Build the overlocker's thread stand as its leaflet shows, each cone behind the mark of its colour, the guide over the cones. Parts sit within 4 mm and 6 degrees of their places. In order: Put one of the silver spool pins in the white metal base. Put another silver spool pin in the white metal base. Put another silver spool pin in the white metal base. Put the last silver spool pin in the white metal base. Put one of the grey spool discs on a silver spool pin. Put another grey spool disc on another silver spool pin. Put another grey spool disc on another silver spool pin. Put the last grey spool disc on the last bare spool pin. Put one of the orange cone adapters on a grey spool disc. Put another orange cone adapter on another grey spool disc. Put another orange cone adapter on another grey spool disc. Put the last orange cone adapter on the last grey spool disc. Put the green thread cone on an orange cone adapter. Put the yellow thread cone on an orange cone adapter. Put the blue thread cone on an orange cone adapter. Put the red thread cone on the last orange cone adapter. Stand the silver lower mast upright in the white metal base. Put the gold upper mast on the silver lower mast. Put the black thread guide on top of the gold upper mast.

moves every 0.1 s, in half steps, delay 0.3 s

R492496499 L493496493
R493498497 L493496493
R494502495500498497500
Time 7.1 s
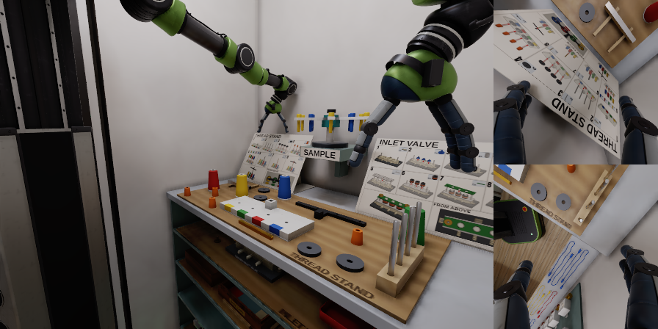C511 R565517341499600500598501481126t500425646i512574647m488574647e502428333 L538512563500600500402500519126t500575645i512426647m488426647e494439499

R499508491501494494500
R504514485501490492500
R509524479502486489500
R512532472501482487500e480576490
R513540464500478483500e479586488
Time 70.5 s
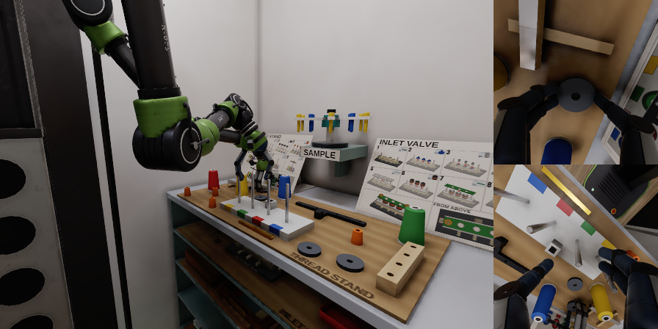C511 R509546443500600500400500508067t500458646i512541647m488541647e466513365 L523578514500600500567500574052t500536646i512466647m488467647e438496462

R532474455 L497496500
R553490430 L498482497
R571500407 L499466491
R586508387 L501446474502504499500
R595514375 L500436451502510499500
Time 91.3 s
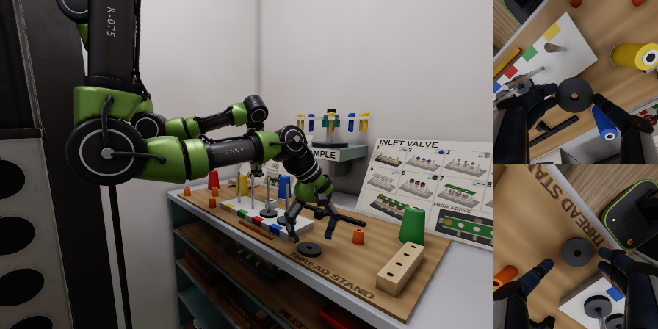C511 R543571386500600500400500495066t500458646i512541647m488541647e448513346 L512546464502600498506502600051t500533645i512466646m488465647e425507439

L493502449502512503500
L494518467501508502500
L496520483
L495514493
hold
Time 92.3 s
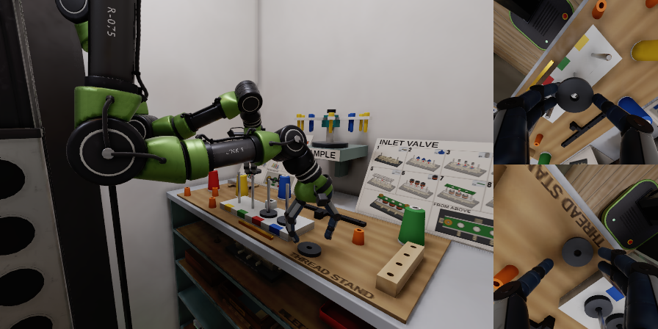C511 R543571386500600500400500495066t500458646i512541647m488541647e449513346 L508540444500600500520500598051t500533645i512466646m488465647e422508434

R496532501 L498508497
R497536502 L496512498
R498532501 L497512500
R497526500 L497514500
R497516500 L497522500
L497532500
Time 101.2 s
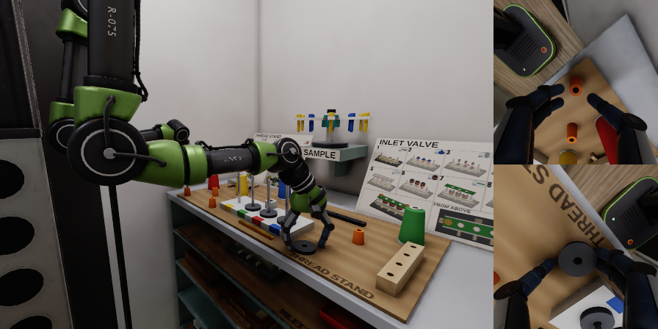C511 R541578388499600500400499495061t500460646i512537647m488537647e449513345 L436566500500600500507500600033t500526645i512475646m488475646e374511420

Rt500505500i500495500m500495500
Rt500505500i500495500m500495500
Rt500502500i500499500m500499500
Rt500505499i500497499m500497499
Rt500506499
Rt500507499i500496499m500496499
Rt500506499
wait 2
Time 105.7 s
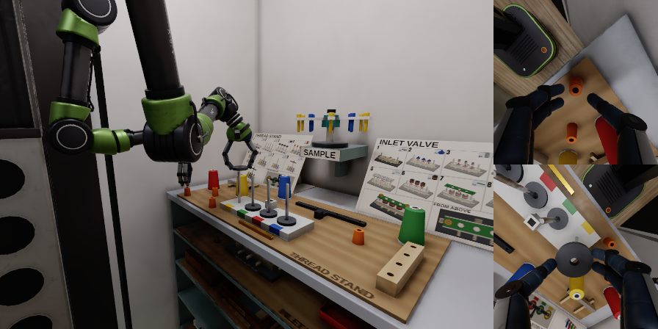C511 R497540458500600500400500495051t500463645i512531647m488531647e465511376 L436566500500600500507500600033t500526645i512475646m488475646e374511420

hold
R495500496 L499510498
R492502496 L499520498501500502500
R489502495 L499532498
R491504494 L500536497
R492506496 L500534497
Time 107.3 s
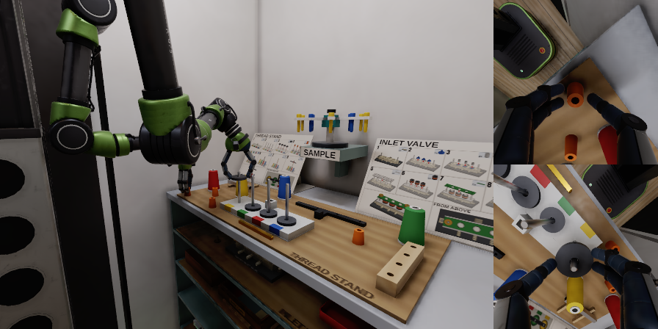C511 R495550458500600500400500495051t500463645i512531647m488531647e465511374 L436574500500600500507500600033t500526645i512475646m488475646e374511420

R499562498
R499540498
hold
hold
hold
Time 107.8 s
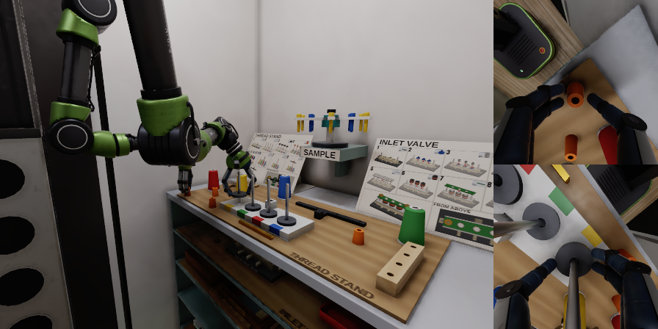C511 R495566458498600499400498495051t500463645i512531647m488531647e465512372 L436574500500600500507500600033t500526645i512475646m488475646e374511420

hold
hold
hold
L500500497
hold
hold
L499498496
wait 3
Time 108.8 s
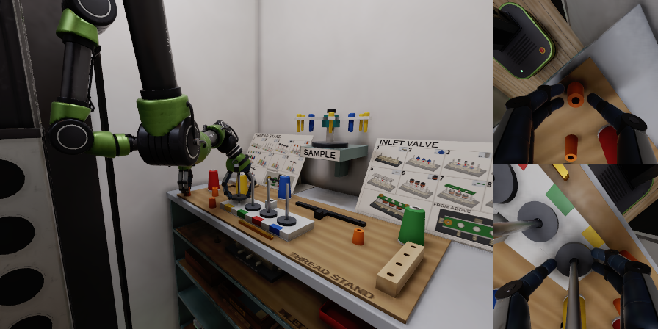C511 R495568458499600500400498495051t500463645i512531647m488531647e465512372 L436574500500600500507500600033t500526645i512475646m488475646e374511420

R500498497t500503500i500498500m500498500 L499500498t500495500i500505500m500504500
R500496497t500501500i500499500m500499500
Rt500498500i500502500m500502500 L500502500i500505500m500504500
R499494498t500497500i500503500m500503500 Lt500495500i500505500m500504500
R499482498t500496500i500504500m500504500 Lt500495500i500505500m500504500
R499462498t500495500i500508500m500509500 L500498497i500505500m500504500
R502434496t500498500 Li500502500m500504500
R506412491 Lt500501500i500499500m500505500
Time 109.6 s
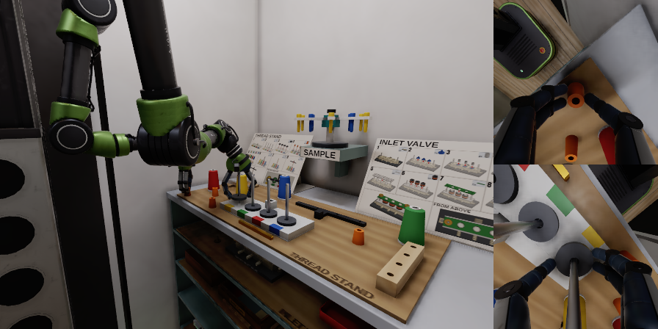C511 R495567458498600500400498495055t500461645i512533647m488533647e465512372 L436574500500600500507500600023t500521645i512481646m488480646e374511420

R514396482m500502500 Lt500498499i500502499m500501500
R526390471 L499496498t500493498i500506498m500503499
R541394458i500501500 L500484497t500490497i500507498m500504498
R557406445 L504470495t500493497i500505498m500504498
R576422431 L517458486499502498500t500493497i500506498m500505498
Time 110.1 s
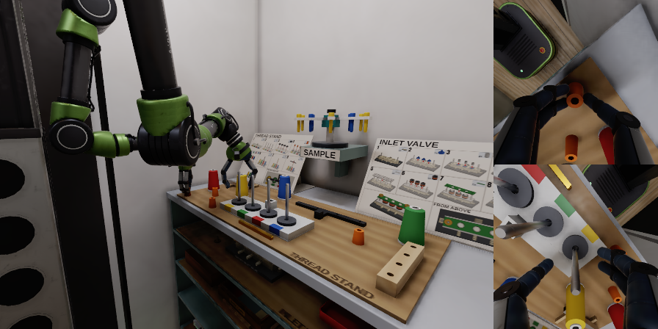C511 R496555457499600500400499495066t500458645i512540647m488541647e465512372 L436574500500600500507500600019t500519646i512482647m488484647e374511420

R593440417500500497500 L534452476
R610458409 L558446461498504501500i500507498
R621474404 L578440447500506500500t500494498m500506498
R629490405 L598434435500506500500
R635502406498500497500 L607432426500506500500t500493498
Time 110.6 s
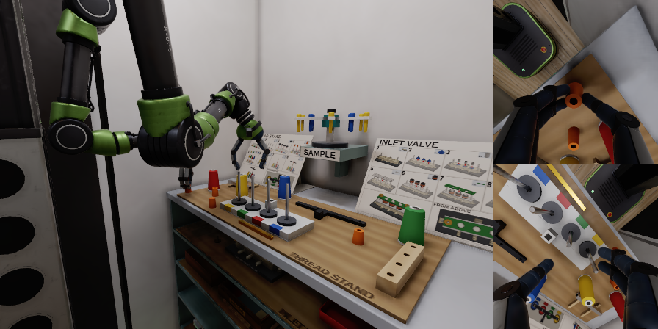C511 R507537446498600500400498495066t500458645i512541647m488541647e467512368 L438569498500600500508500600016t500516645i512483646m488483646e374511421

R637514410 L613428421500508500500t500492497i500508497m500507497
R636526412 L614428419498508501500t500490497i500509497m500508497
R635536414 L614426419497508500500
R633542415 L614424419497508500500
R629550413 L614424419
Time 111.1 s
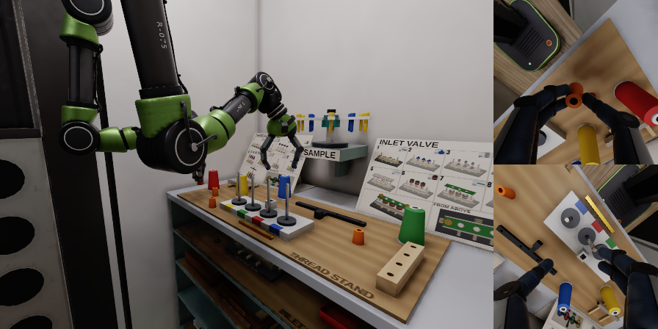C511 R533535428499600500400499495066t500458645i512541647m488541647e469513362 L456556486500600501512499599016t500517645i512483646m488483646e377513430

R625556413 L612426420499506498500
R620566414 L607432426500506500500
R611574418 L597440433498506501500
R594580428 L581454445498506501500
R573582443502500499500 L562470456
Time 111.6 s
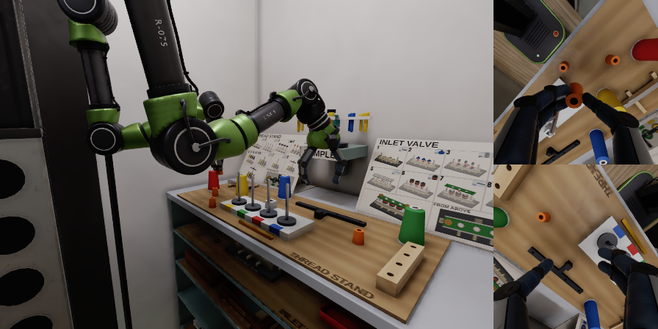C511 R559543410499600500400499495066t500458645i512541647m488541647e474512361 L478542470500600500517500599016t500516645i512484646m488484646e395514437

R545580463 L541492471499504498500
R525574480 L523510481
R507554493 L510516490
hold
R497510500
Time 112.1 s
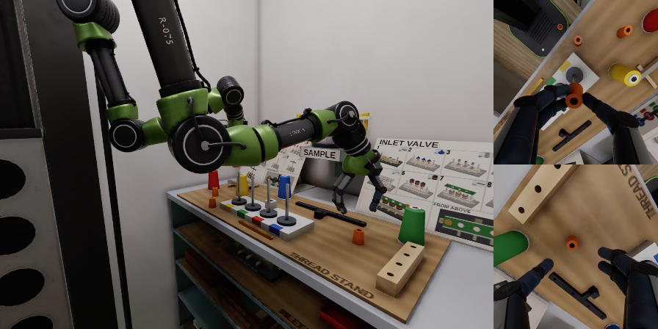C511 R577559396499600500400499495066t500458645i512541647m488541647e481511361 L494534458499600500520500598016t500516645i512484646m488484646e411511437

R497502500
hold
hold
hold
hold
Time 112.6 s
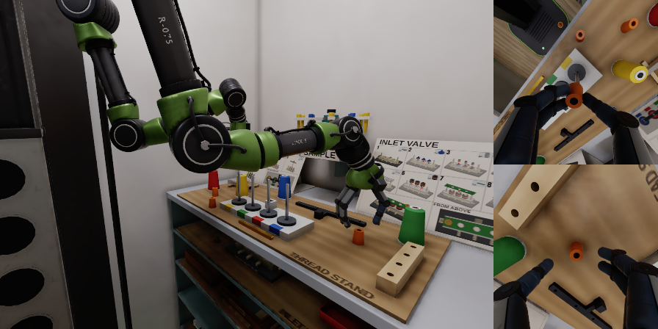C511 R578566395500600500400500495066t500458645i512541647m488541647e481511360 L496536457500600500521500598016t500516645i512484646m488484646e412511437

R497496502 L495498503
hold
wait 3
L497502502
L496504505
L495508506
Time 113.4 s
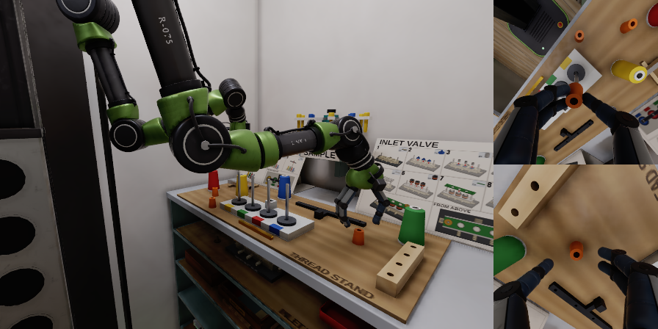C511 R578566395500600500400500495066t500458645i512541647m488541647e481511360 L496536458500600500521500598016t500516645i512484646m488484646e412511437

L496512505
L497514502
L497516500
L497524500
L497534500
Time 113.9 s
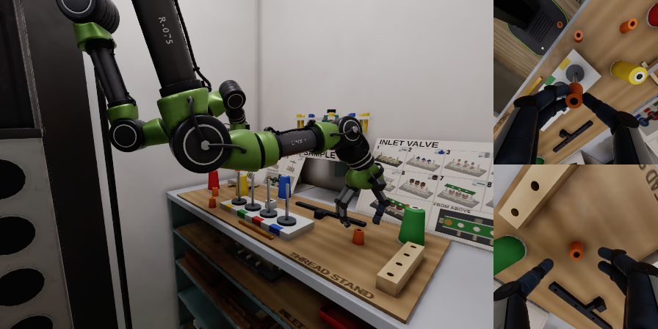C511 R578566395500600500400500495066t500458645i512541647m488541647e481511360 L496537459500600500521500598016t500516645i512484646m488484646e411511437

L497552500
L498564501498500501500
L498576501
L498580501
L497580500498500501500
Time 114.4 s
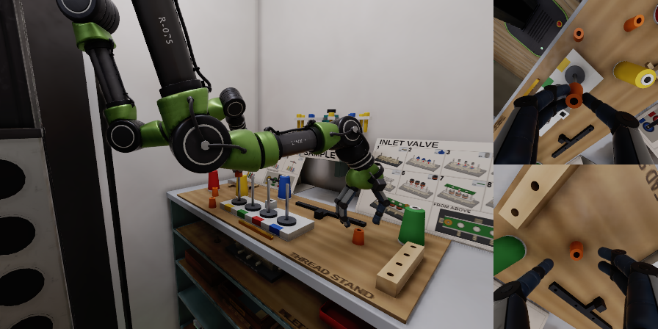C511 R578566395500600500400500495066t500458645i512541647m488541647e481511360 L496544458500600500521500598016t500516645i512484646m488484646e409512437

L497578500
L497568500
L497556500498500501500
L497536500
hold
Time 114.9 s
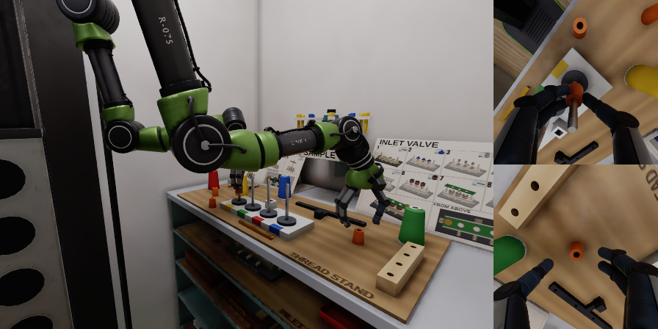C511 R578566395500600500400500495066t500458645i512541647m488541647e481511360 L496560459498600499521502598016t500516645i512484646m488484646e407512437

hold
hold
hold
L498498501t500495499i500505499m500504499
L498496501t500499500i500501500m500501500
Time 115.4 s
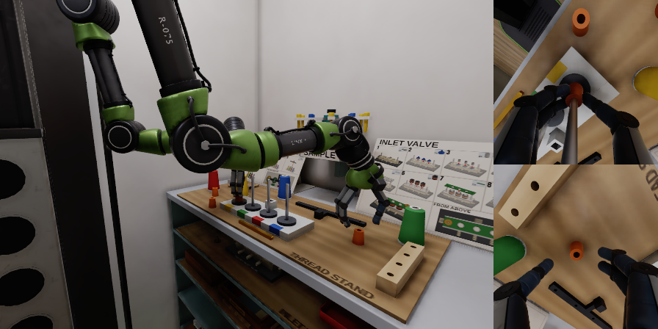C511 R578566395500600500400500495066t500458645i512541647m488541647e481511360 L496566459497600498521502598016t500516645i512484646m488484646e407512437

Lt500501500i500498500m500498500
Lt500503500i500497500m500497500
Lt500504500i500496500m500496500
L499496498t500507500i500494500m500494500
L499484498m500496500
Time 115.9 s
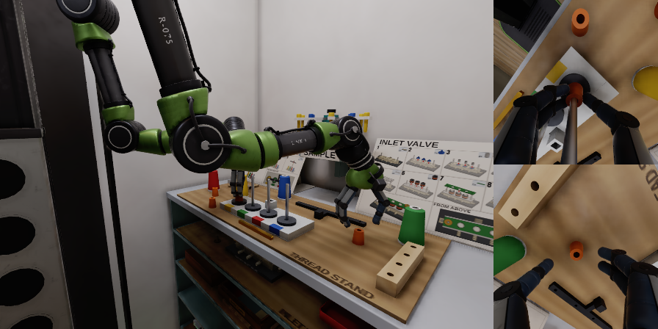C511 R578566395500600500400500495066t500458645i512541647m488541647e481511360 L496565459497600498521502598019t500518646i512482647m488482646e407512437

L497470500m500497500
L493460500
L486458500
L471472501502500499500
L455486503
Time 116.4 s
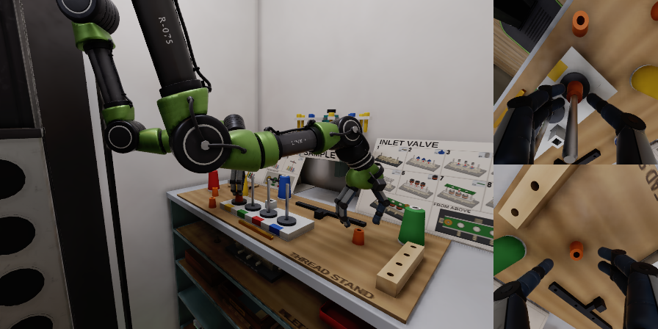C511 R578566395500600500400500495066t500458645i512541647m488541647e481511360 L496563459498600498521502598032t500525646i512476647m488477646e407512437

R496498501 L431502507
L413508513502500499500
L400510518
L398508519502498499500
L413508516500498497500
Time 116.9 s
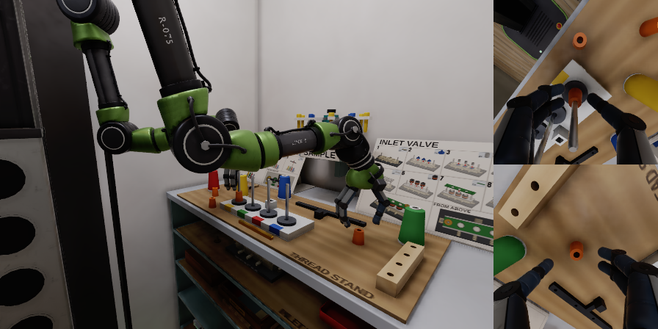C511 R578566395500600500400500495066t500458645i512541647m488541647e481511360 L489559459498600499521501598032t500525646i512476647m488476646e402513437

L432512512
L456524507502500499500
L473534504
L487528502
L493518500
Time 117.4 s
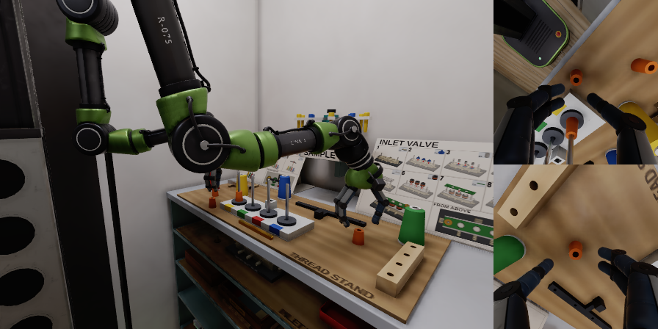C511 R578565395500600500400500495066t500458645i512541647m488541647e481511360 L472561463500600499520501598032t500525646i512476647m488476646e384514436

hold
hold
hold
hold
hold
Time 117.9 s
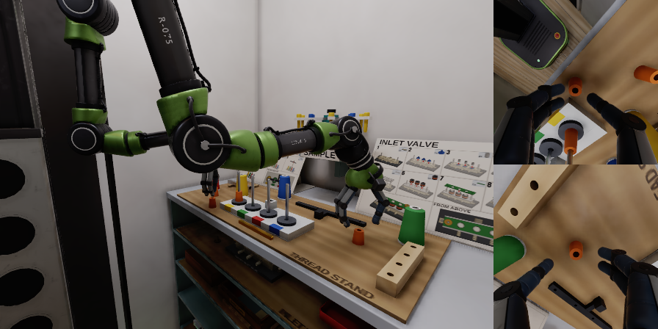C511 R578566396500600500400500495066t500458645i512541647m488541647e481511360 L469565464500600500520500598032t500525646i512476647m488476646e380513435

hold
L502498499
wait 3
L497500500
hold
L497502500
L497510500
L496520498
L496532498
L499538498
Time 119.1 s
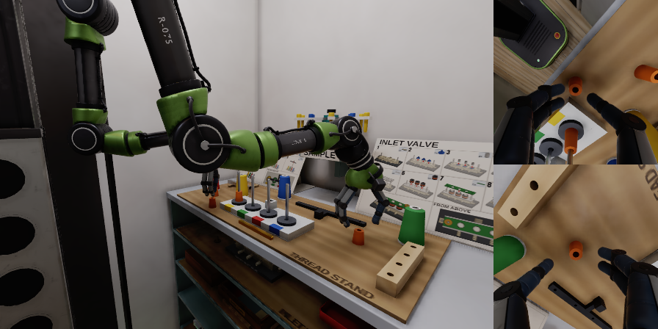C511 R578566395500600500400500495066t500458645i512541647m488541647e481511360 L470566463500600500520500598032t500525646i512476647m488476646e381513435

L499536498
L499528498
L497516500
L497508500
hold
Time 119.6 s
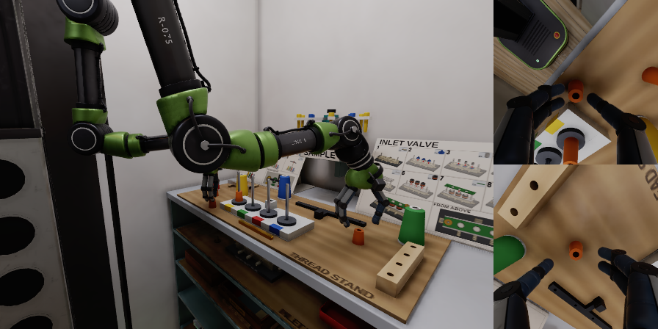C511 R578566395500600500400500495066t500458645i512541647m488541647e481511360 L470571463499600500520500598032t500525646i512476647m488476646e381513435

hold
hold
L498500501500500497500t500495500i500505500m500505500
L498502501
Lt500495500i500505500
Lt500495500i500505500m500505500
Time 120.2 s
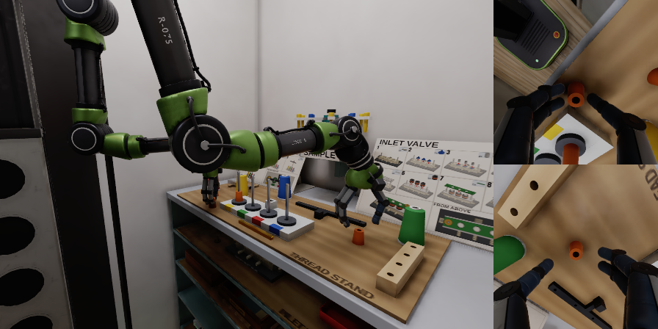C511 R578566395500600500400500495066t500458645i512541647m488541647e481511360 L470574463500600500520500598032t500525646i512476647m488476646e381513435

Lt500495500i500505500m500505500
Lt500495500i500505500m500505500
Lt500500499i500501500m500502500
Lt500495498i500504498m500503499
Lt500491496i500507497m500505497
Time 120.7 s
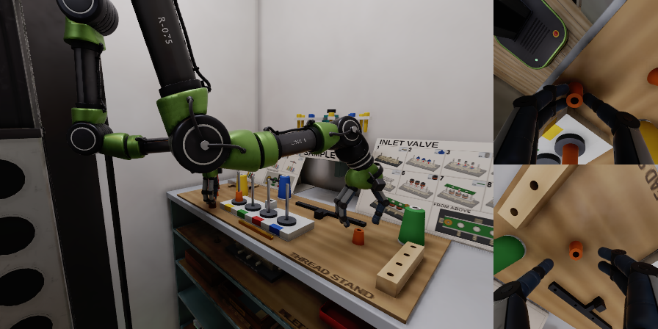C511 R578566395500600500400500495066t500458645i512541647m488541647e481511360 L470574463501600500520500598019t500518646i512482647m488483647e380513435

L497496500t500488496i500509497m500508497
L499482498
L500464497
L507440493500504500500i500509497
L515418487500506500500
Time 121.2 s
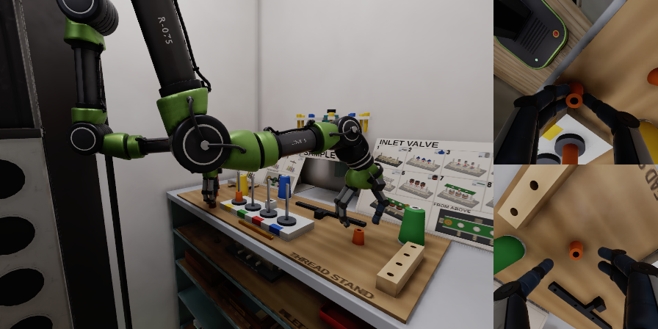C511 R578566396500600500400500495066t500458645i512541647m488541647e481511360 L470574464501600500520500598016t500517645i512483647m488484646e380513435

L534396476500508500500
L553384464500510500500
L572382453500510500500
L589388446499510498500
L603400441
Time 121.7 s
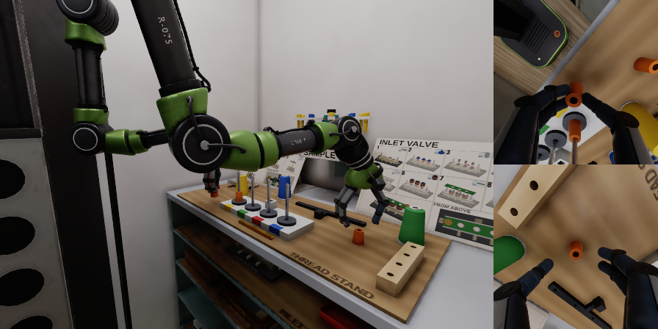C511 R578565395500600500400500495066t500458645i512541647m488541647e481511360 L473560461501600500523499597015t500516645i512483647m488484646e382513435

L611412443499504498500
L610426448499504498500
L603438456500506500500
L586456466498508501500
L567472474500508503500
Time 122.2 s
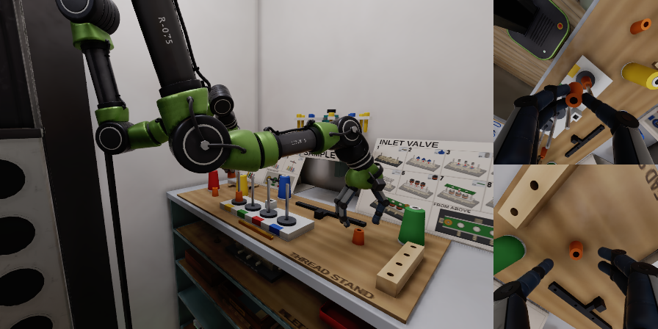C511 R578566395500600500400500495066t500458645i512541647m488541647e481511360 L492540450502600500528499596015t500516645i512483647m488484646e402513436

L544498483
L527516490
L511520495500502500500
hold
hold
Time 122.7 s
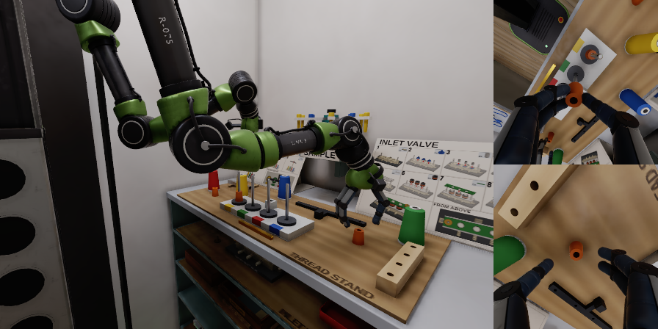C511 R578566395500600500400500495066t500458645i512541647m488541647e481511360 L507533444500600500533500595015t500516645i512483647m488484646e420509434

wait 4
L497498502
hold
hold
hold
Rt500504500i500496500m500496500 L496502505496500501500t500492497m500509497
R497500500t500512500i500488500m500488500 L497504507492500503500
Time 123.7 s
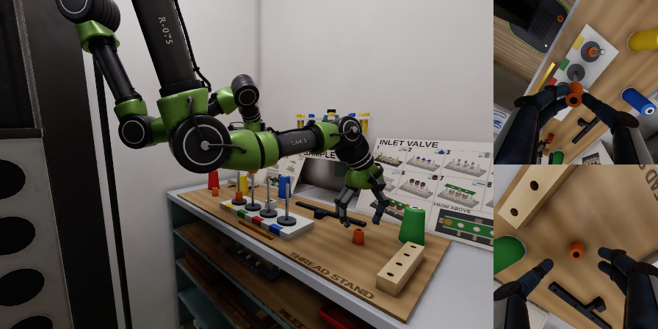C511 R578566395500600500400500495066t500458645i512541647m488541647e481511360 L508536444500600500533500594015t500516645i512483647m488484646e421508434

R497508500t500512500 L497508507
R497520500t500512500i500488500m500488500 L498510504
R497530500t500502499i500498499m500498499 L497514502
R497536500t500506499i500495499m500495499 L496516501
R497534500t500501500i500499500m500499500 L497526500
R497528500t500505500i500496500m500496500 L497540500
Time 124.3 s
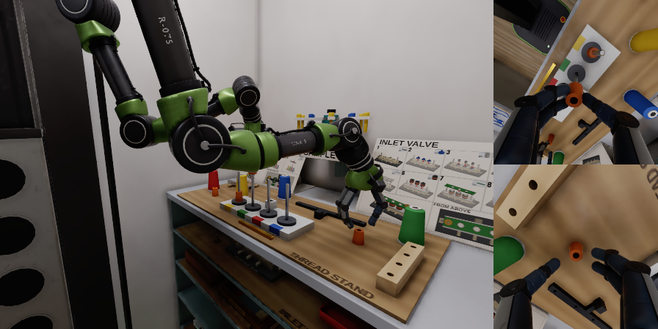C511 R578567395500600500400500495044t500470645i512530647m488530647e481511360 L508537444499600497533503594015t500516645i512484647m488484646e421508434

Rt500501500 L497556500
Rt500502500 L496568501
Rt500506499i500495499m500495499 L496574501
Rt500501500i500499500m500499500 L496576501
Rt500499500 L497576500
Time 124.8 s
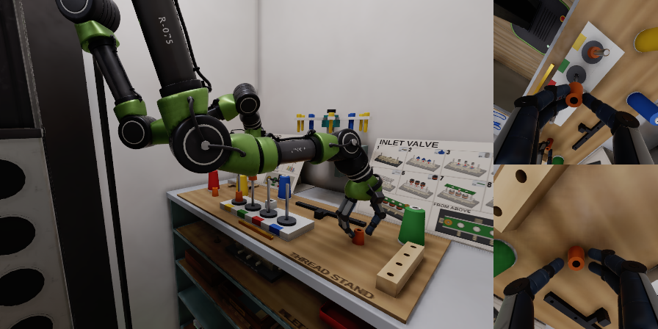C511 R578573395500600500400500495034t500474645i512525646m488525646e481511360 L508543444499600497533504594015t500516645i512484647m488484646e420509434

Rt500497501i500502501 L497576500
L497566500
L497554500
L497534500
Rm500501500
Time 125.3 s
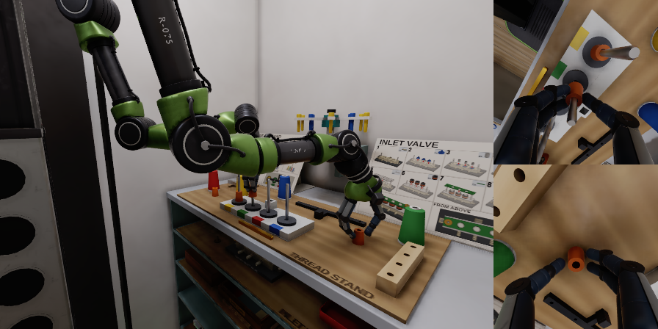C511 R578574395500600500400500495031t500475645i512523646m488523646e481511360 L508558444498600497533504594015t500516645i512484647m488484646e417510435

hold
hold
hold
R498500501t500504500i500495500m500496500 Lt500494498i500507497m500507497
R497502502t500505500i500494500 L497496500t500498499i500502499m500502499
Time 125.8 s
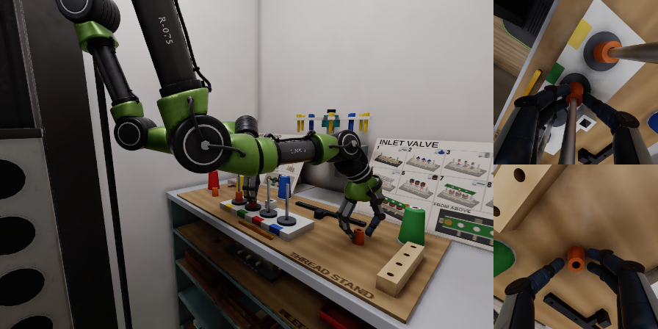C511 R578574395500600500400500495033t500474645i512524647m488524646e481511360 L508565444499600497533504594015t500516645i512484647m488484646e417510435

Rt500505500m500496500 Lt500501500i500499500m500499500
Rt500505500i500494500m500496500 Lt500502500i500497500m500497500
R497498500t500505500i500494500m500496500 Lt500503500i500496500m500496500
Rt500505500i500494500m500496500 L498494501t500504500i500496500m500496500
Rt500499500i500499499m500496500 L498480501t500506500i500494500m500494500
Rm500496500 L496462501
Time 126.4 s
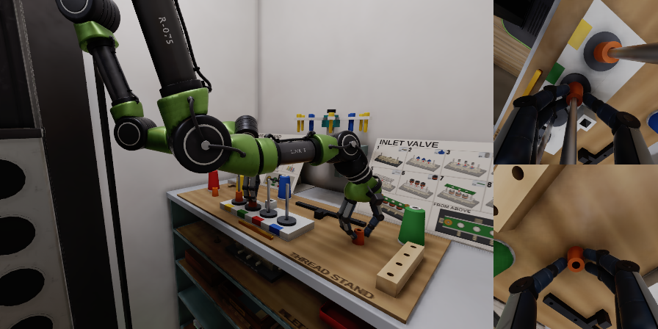C511 R578574396500600500400500495023t500480645i512518647m488520646e481511361 L508565444499600497533504594019t500518645i512482647m488483646e417510435

Rt500499499m500495500 L486438500i500497500
R497496500t500503499i500498499m500501500 L471420501498500501500
R496482501t500507498i500495499m500498499 L448404503
R491464501t500511497i500493498m500495498 L425394509498502501500
R479444508i500492498m500493498 L410402518497502502500
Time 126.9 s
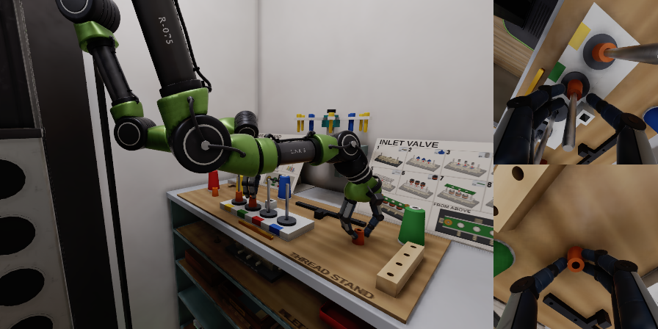C511 R578574395500600500400500495019t500480646i512517647m488515647e481511361 L508560444499600497533504594031t500525645i512476647m488476646e416510435

R459428515t500507498i500493498m500494498 L404418527
R434414525 L412446538
R412404536 L424472552497500502500
R395400543t500508497i500492497 L435502571494500502500
R383400546t500509497i500491497m500493497 L445526591
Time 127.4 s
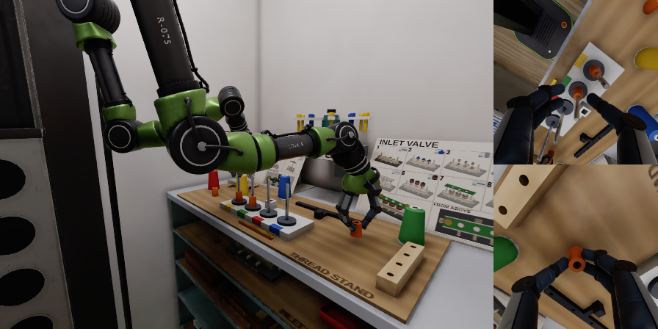C511 R575567396500600500400500495016t500483645i512516647m488515647e479512360 L495542447498600495534505594032t500525645i512476647m488476646e408512436

R377404548t500510497i500490497m500492497 L450550612494500499500
R374406548 L453564627
R380414546 L448564638500498497500
R393422542t500510496 L443558641506498498500
R411440534 L440548633512498496500
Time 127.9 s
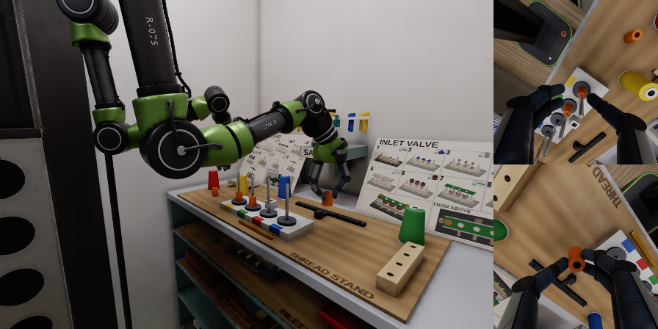C511 R556548405501600500400501495016t500483645i512516647m488515646e469513357 L483542462497600492534509594032t500525645i512476647m488476646e397513437

R431458527 L440542619515500497500
R451488518 L446542593515500497500
R470510509 L457546567
R483516504t500506498i500493497m500495498 L470558541509500499500
L483564522
